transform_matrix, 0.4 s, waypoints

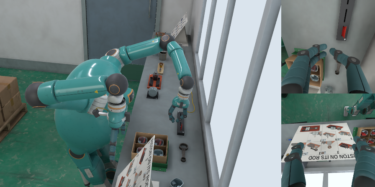R 203 -526 337, 0 0 -100, 0 100 0, 126, tips 0 -75 146, 12 74 147, -12 74 147. L 431 4 110, -14 0 -99, 99 1 -14, 6, tips 0 12 145, 12 -11 147, -12 -11 147. Base. Camera 351 -1299 982, -8 87 -49, 99 12 5
right matrix: -1.000 0.000 0.004 0.203 0.000 1.000 -0.001 -0.526 -0.004 -0.001 -1.000 0.337; gripper: 0.126; thumb: 0.000 -0.075 0.146; index: 0.012 0.074 0.147; middle: -0.012 0.074 0.147
left matrix: -0.008 0.990 -0.143 0.431 1.000 0.008 -0.001 0.004 0.000 -0.143 -0.990 0.110; gripper: 0.006; thumb: 0.000 0.012 0.145; index: 0.012 -0.011 0.147; middle: -0.012 -0.011 0.147
base: 0.000 0.000 0.000

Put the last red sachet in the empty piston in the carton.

right matrix: -1.000 0.000 0.003 0.203 0.000 1.000 -0.002 -0.526 -0.003 -0.002 -1.000 0.337
left matrix: -0.008 0.991 -0.131 0.459 1.000 0.008 0.003 0.046 0.004 -0.131 -0.991 0.094; thumb: 0.000 0.013 0.145; index: 0.012 -0.011 0.146
